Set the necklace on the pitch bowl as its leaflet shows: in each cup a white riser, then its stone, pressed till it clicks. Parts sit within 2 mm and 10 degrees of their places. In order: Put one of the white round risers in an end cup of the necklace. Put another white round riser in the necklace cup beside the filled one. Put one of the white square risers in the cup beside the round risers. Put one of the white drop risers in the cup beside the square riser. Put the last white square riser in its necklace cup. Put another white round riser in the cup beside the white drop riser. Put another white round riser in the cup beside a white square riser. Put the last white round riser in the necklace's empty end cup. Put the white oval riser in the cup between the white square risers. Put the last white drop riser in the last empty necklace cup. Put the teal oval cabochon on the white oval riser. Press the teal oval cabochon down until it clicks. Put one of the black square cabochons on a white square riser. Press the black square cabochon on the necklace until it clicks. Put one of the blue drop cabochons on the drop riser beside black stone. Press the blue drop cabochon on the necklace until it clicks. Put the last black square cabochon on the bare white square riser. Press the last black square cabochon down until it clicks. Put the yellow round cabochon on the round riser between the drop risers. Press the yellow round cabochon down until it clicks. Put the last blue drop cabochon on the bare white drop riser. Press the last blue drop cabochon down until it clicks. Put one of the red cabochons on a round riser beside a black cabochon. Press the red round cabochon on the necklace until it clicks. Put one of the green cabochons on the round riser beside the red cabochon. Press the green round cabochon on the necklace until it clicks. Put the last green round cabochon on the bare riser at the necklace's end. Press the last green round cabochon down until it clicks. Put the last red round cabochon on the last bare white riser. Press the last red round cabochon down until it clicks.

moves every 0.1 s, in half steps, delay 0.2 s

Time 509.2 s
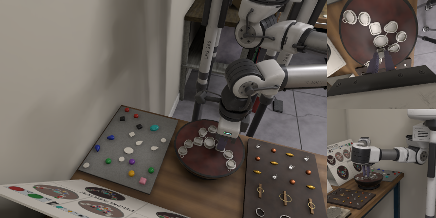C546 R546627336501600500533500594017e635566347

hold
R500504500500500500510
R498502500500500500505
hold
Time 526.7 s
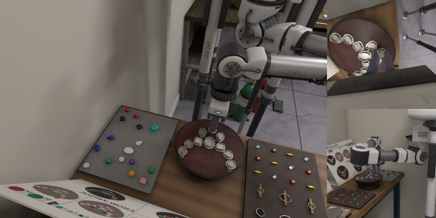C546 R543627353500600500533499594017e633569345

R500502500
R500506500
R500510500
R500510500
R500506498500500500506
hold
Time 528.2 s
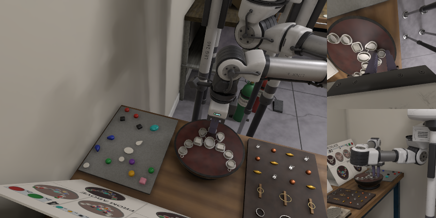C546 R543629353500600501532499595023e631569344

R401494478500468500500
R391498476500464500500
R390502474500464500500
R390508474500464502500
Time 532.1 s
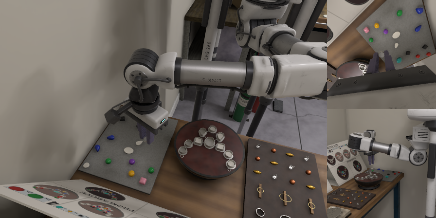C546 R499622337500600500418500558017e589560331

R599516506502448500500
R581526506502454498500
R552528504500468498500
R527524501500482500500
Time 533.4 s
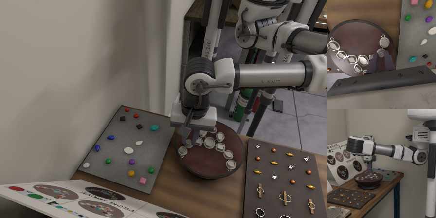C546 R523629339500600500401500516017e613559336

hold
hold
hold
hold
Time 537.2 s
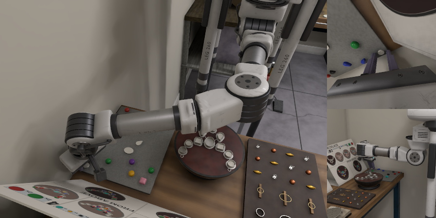C546 R445646331474594522437500422028e549580334

hold
hold
hold
R500500500500498500497
hold
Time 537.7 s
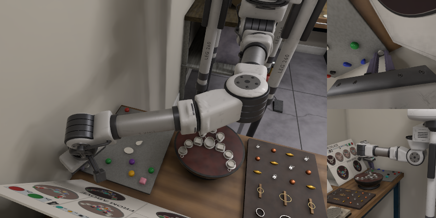C546 R445646331474594522437500422017e549580334

hold
R510476500
R527454501
R555442501
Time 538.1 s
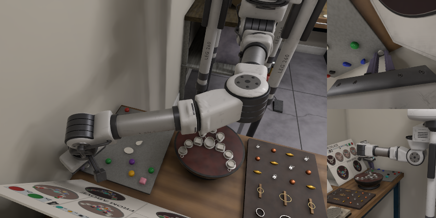C546 R446645331474594521438500422017e550579334

R584444503
R601454504
R607462504
R609470504
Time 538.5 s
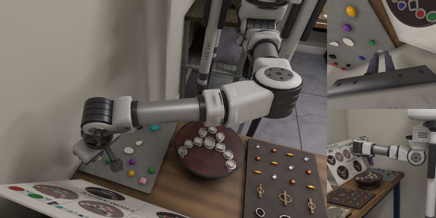C546 R462633331473594521438500422017e567571330

R611476503e612486499
R613480505e609490506
R613484505e611490514
R613488505e608494520
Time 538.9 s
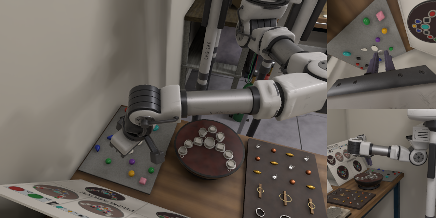C546 R485627332473594521438500422017e591567329

R611492503e606496527
R601498504e594502530
R586502503
R562506502
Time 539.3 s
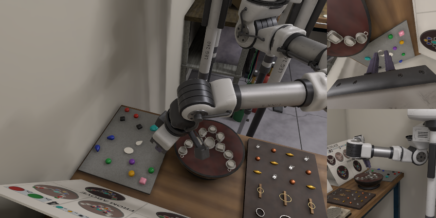C546 R508625334473594521438500422017e613566335

R537510501
R515508501
hold
R500500500
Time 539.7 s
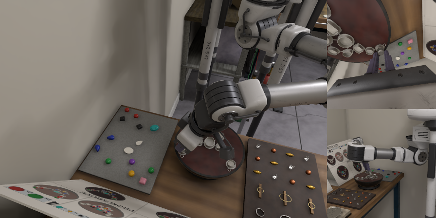C546 R517627334473594522438500422017e621567339

hold
R500500500
R500504500
R500510500
hold
R500504500500500500506
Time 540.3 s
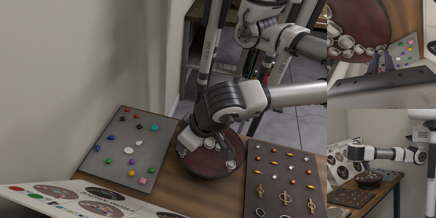C546 R517627334474594522438501422017e621567338

hold
hold
hold
hold
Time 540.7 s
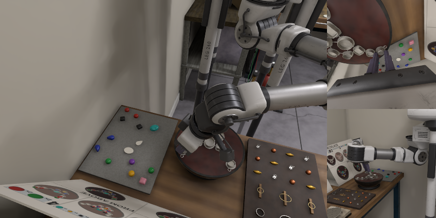C546 R517628334473594522438500422023e621568338

hold
R481492506498496498500
R457484511495492495509
R428488517492488489500
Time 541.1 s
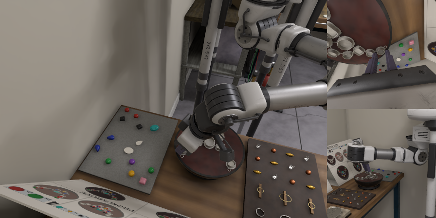C546 R517628334474594522438501422023e620567338

R409500523490482484500
R401512525488480482500e372466473
R403520524488480482500e368474483
R407532523490478482500e365482491
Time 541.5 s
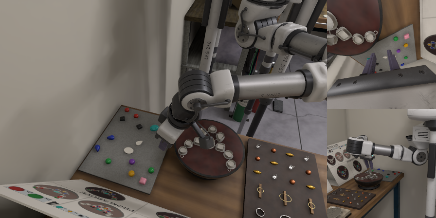C546 R501627338481597513447501415032e598558332

R413540522490478482500e365496499
R430550517490480482500e385506506
R451556512492484483500e403490516
R473548508496488489500e431470521
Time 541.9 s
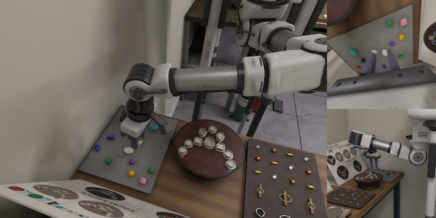C546 R482634342494600504460501408032e570557332

R488530502497494495500e457462521
R498514498e482476512
Re497488505
hold
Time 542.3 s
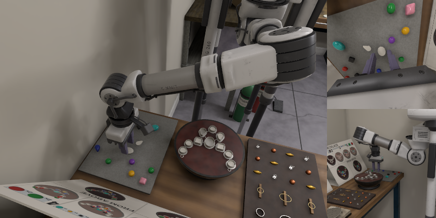C546 R477643343501600500467501405032e560551335

hold
R502512502
R502524500500500500488
R502520500
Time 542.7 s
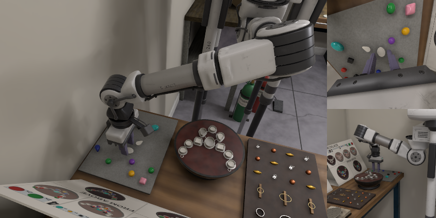C546 R477643343501600500467500406032e560551335

hold
R500500500
hold
hold
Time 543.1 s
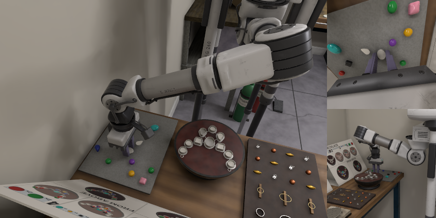C546 R477647343501600500467500406023e559552335

hold
hold
R504476499500510500500
R510450500500522500500
R530428498500540500500
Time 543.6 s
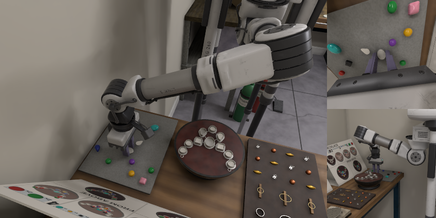C546 R477645343501600500465501406023e560552335

R553420497500556500500e572488491
R574428495500564500500e594516482
R589446494502566498500e603526483
R599462494502566498500e605514495
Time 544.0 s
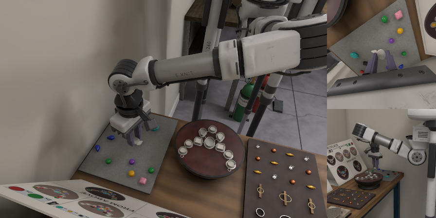C546 R487629343500600500433500426023e574549334

R603474493500566500500
R607486494500566500500
R607494494500566498500
R607502492500566498500
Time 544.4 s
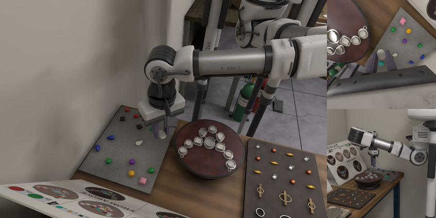C546 R509623342500600500406500466023e598551335

R605508493502566498500
R595514495502562498500
R579518496500556500500
R554518497500538500500
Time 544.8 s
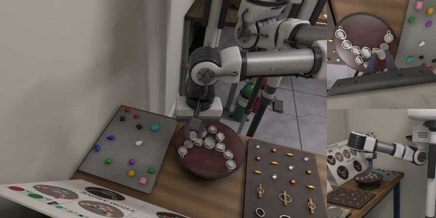C546 R531624341501600500401501513023e620554341

R532516497500522500500
hold
R502504500
hold
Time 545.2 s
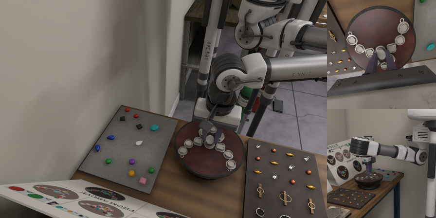C546 R539627340500600500406500533023e628558345

hold
R500504500
R500510500
R500510500
R500504500500500498510
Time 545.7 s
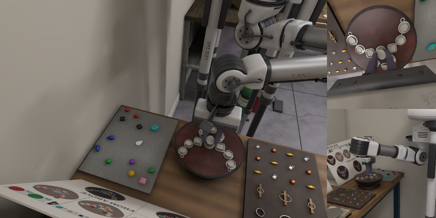C546 R539628340500600500405500533023e628558344

R500502500500500498505
R500500500
hold
hold
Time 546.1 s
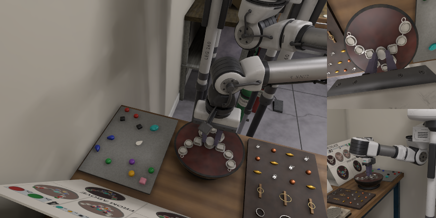C546 R539629340501600500405501533024e627558344

hold
R482486504500506500500
R459476509500512500500
R430478515500522500500e429500464
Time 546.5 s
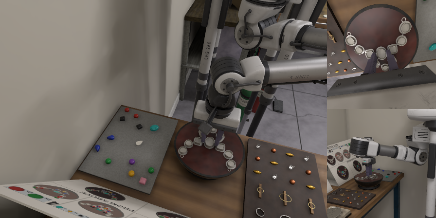C546 R539629340501600500406501533028e626558344

R406490518500530500500
R394502520500536500500
R394510522500536500500
R396516522500536502500
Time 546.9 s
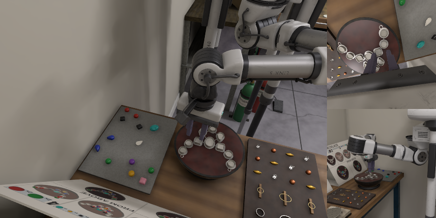C546 R522625343501600500413501549028e608558335

R398524521500536502500
R400534521500536502500
R406544520500536500500
R421552514500534500500
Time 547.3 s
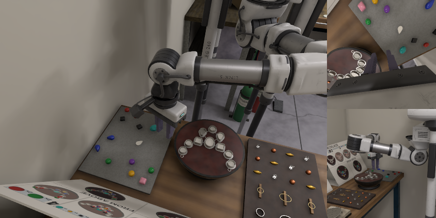C546 R500629347501600500430501571028e585562330

R443554510500530502500
R469546507500522502500
R488532502500512502500
R498516498
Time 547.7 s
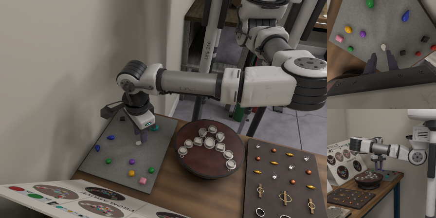C546 R485641351501600500450500586028e570569329

hold
R500500500
hold
R500502500
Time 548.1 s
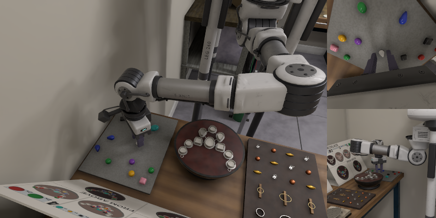C546 R484643350501600500451500587028e570570329

R500512500
R500522500500498500500
R500518500
hold
hold
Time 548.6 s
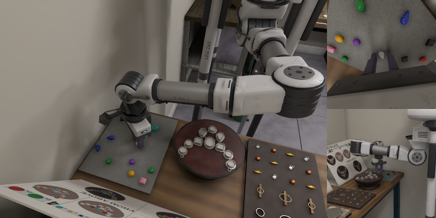C546 R484646350501600500450500587028e570571329

R500500500500500500485
hold
hold
hold
hold
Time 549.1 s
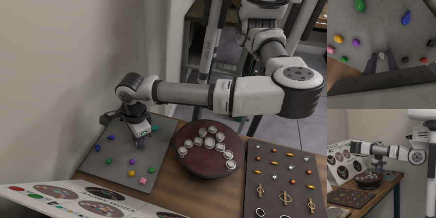C546 R484647350501600500450500587017e570572329

hold
R500500500500500500496
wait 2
R502486500500510500500
R508472500500524500500
R518462500500542500500
R531458500500558500500
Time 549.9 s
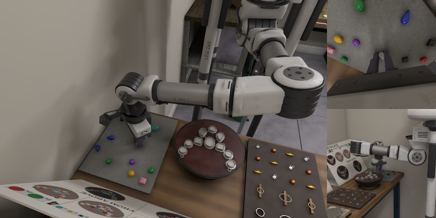C546 R484645350501600500455500589016e571570329

R539460500500568500500e540492498
R545466499500570498500e547492498
R549472500500570498500
R551474500502568500500
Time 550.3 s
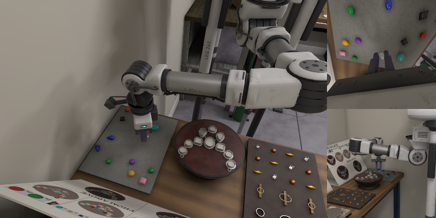C546 R491636351500600500497500600016e579567329

R555476499502568500500
R555480499500570498500
R555482501500570498500
R555484501500570498500
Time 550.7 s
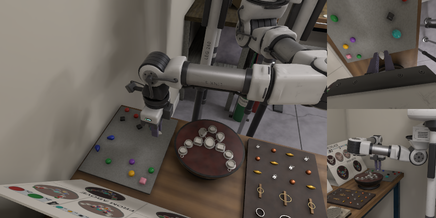C546 R503631350501600500546500589016e591566330

R557488498500568500500
R557490498500568500500
R557490498502570498500
R557492500502570498500
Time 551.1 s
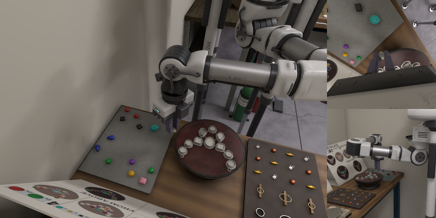C546 R514627350500600500584500554016e604567332

R557494500500568500500
R557496498500568500500
R553500499500566498500
R543506499500558498500
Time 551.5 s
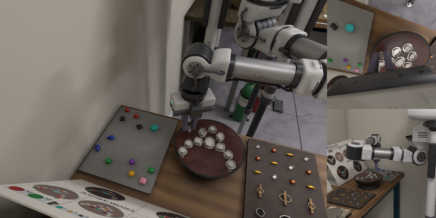C546 R527626351500600500600500506016e617569336

R529508500500540500500
R516508501500522500500
R506506499500510500500
R502502500
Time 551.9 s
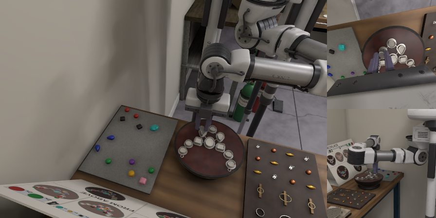C546 R535627351501600500595499469016e624572339

R500500500
hold
hold
R500506500
R500510500
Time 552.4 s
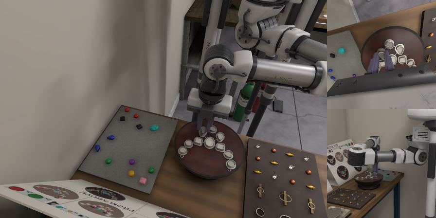C546 R535627351501600500595499467016e624572339

R500508500
R500504500500500500510
R500502500500500500505
hold
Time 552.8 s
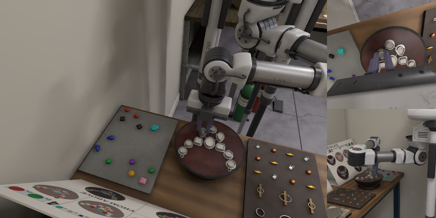C546 R535629351501600500595499467016e624573339

hold
hold
hold
hold
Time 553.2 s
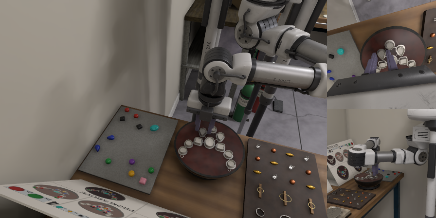C546 R535629351501600500595499467021e624573339

hold
R481490508500508500500e477502488
R459484519500518500513
R435490530500532500500
R416498536500544500500
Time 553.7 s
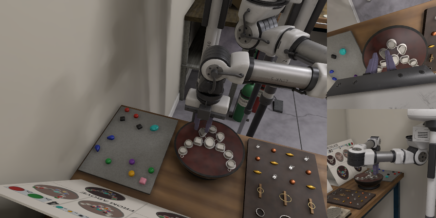C546 R531627352501600500592499462021e620573337

R406508540500550500500
R407518542500552500500
R412530539500552500500
R417540536500550502500
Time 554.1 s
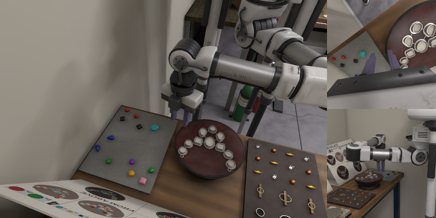C546 R512629360501600500573499432034e596573330

R435552530500548502500
R453556522500544500500
R476546511500530500500
R491530504500516502500
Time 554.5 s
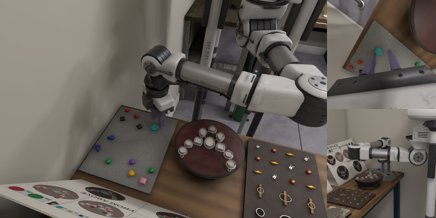C546 R498639367501600500545499411034e579578328

R498514500500506502500
hold
hold
hold
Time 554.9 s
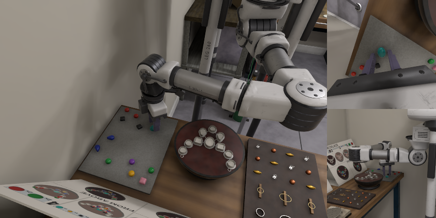C546 R497643367501600500538500408034e578580328

R500512500
R500524498500498500486
R498520498
hold
hold
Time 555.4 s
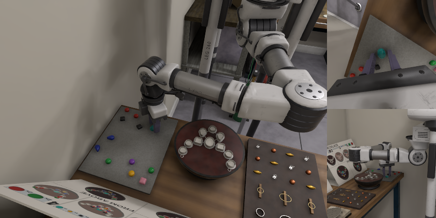C546 R497646367501600500539500408034e578582328

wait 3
R500500500500500500496
hold
hold
R504476499e508494498
R511452494e512484500
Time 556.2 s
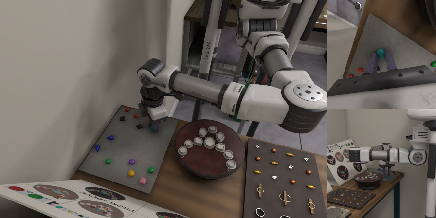C546 R497646367501600500539500408023e578582328

R527434482500494500500
R547428470500486500500
R565436458500472500500
R574450452502456500500
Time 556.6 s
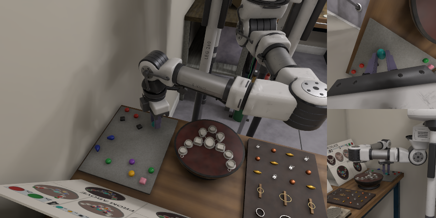C546 R501636364500600500542500409023e585576328

R579466449502448498500
R583476446500448498500
R586486443500448498500
R587494445500448500500
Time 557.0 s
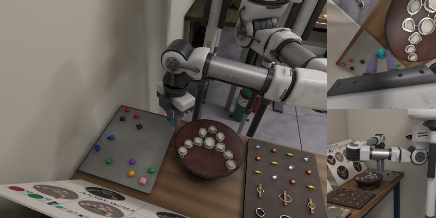C546 R517626354500600500568500427023e606572332

R577502449500452500500
R565508458500458498500
R543512471500470498500
R523512483500482500500
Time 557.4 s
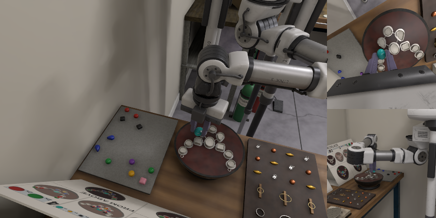C546 R534625343500600501590500457023e625572340

R511508494
R504504497
hold
hold
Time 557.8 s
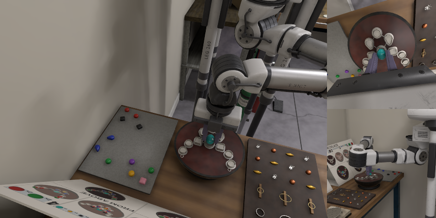C546 R539627340500600501595500467023e629573342

R500506500
R500510500
R500510500
R500504500500500500510
